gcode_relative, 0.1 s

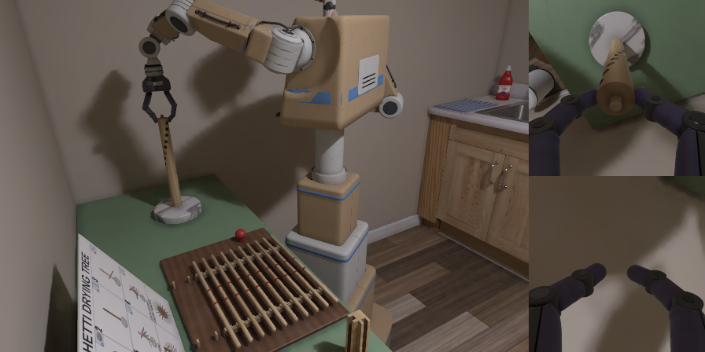R 358 -258 282, 89 11 -44, -7 99 11, 19, tips 0 -18 146, 0 17 146. L 508 295 379, -1 0 -100, 78 63 -1, 29, tips 0 22 145, 0 -23 146. Base. Camera -462 1095 654, 52 -76 -39, -84 -55 -5

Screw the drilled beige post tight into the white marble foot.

T1 G91 G1 X0.0 Y0.0 Z0.0 A0.0 B0.0 C0.0 S19.1
T2 G91 G1 X0.0 Y-0.3 Z0.0 A0.0 B0.0 C-11.8 S13.8
